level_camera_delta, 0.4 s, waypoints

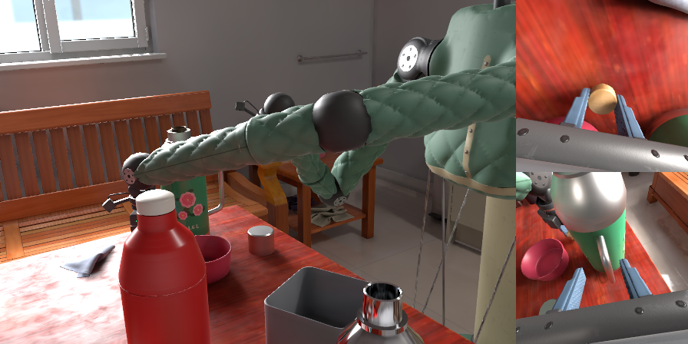R -98 374 1327, -72 63 -30, -38 0 92, 52. L -285 540 1120, 0 100 0, 7 0 100, 37. Base. Camera 573, -1 29 96, 100 4 0

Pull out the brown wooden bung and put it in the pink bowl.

R500500500 L500502500501499500529 B500500500
